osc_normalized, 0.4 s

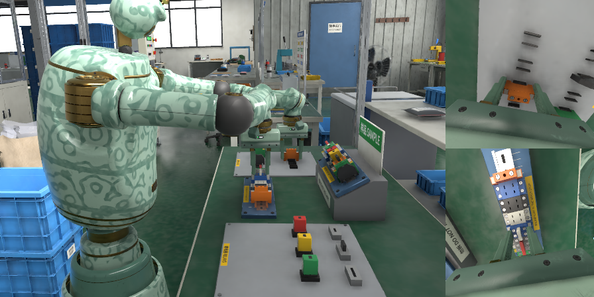R 474 30 67, 0 0 -100, -100 1 0, 29. L 597 338 22, 0 0 -100, -100 1 0, 55. Base. Camera 445 -1066 427, -7 96 -26, 100 7 -3

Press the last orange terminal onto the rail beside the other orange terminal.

[0.005, -0.013, 0.059, 0.000, 0.000, 0.000, 0.48, 0.004, 0.006, 0.063, 0.000, 0.000, 0.000, 0.19, 0.000, 0.000, 0.000]
